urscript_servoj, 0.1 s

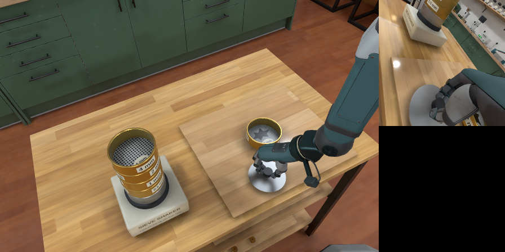R joints -30 59 119 -35 0, 463 247 45, 0 0 -100, 87 50 0, 19, tips 16 29 125, 21 64 125, 4 64 126. Torso joints 780. Base. Camera 184 601 763, 59 -27 -77, -49 -87 -7
servoj([-0.5179, 1.0308, 2.0789, -0.6137, -0.0046])
rq_move(204)
set_thumb([0.016, 0.029, 0.125])
set_index([0.021, 0.064, 0.125])
set_middle([0.004, 0.064, 0.126])
set_torso([0.780])
set_base([0.000, 0.000, 0.0000])

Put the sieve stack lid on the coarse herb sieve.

servoj([-0.5162, 1.0186, 2.0899, -0.6128, -0.0056])
rq_move(244)
set_thumb([0.016, 0.042, 0.121])
set_index([0.021, 0.056, 0.123])
set_middle([0.004, 0.059, 0.124])
